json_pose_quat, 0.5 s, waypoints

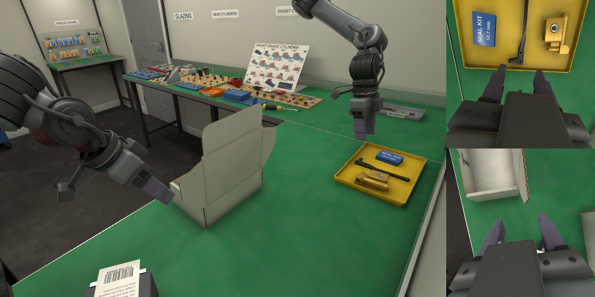R 236 -249 187, 11 50 -86, 99 -3 11, 60. L 434 390 120, 22 -3 -98, -13 -99 0, 50. Base. Camera 611 -412 498, -63 59 -50, 71 70 -6
{"right": {"position": [0.236, -0.249, 0.187], "rotation": [0.143, -0.681, -0.683, -0.221], "gripper": 0.060}, "left": {"position": [0.434, 0.390, 0.120], "rotation": [0.006, 0.992, -0.066, 0.111], "gripper": 0.050}, "base": [0.000, 0.000, 0.000]}

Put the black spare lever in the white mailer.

{"left": {"position": [0.475, 0.386, 0.052], "rotation": [0.011, 0.990, -0.077, 0.114], "gripper": 0.036}}
